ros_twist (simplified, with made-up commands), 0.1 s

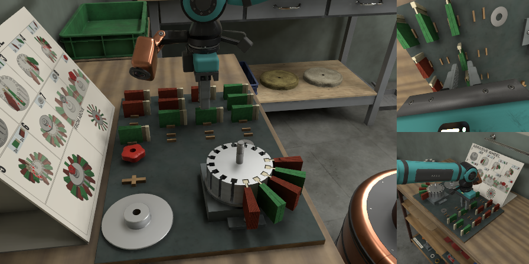R 755 -11 73, 0 0 -100, -11 99 0, 22. Camera 755 647 441, 2 -82 -57, -100 -1 -1

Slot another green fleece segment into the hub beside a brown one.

twist: {linear: {x: 0.004, y: -0.001, z: -0.070}, angular: {x: 0.00, y: 0.00, z: 0.00}}
gripper: {position: 0.022}
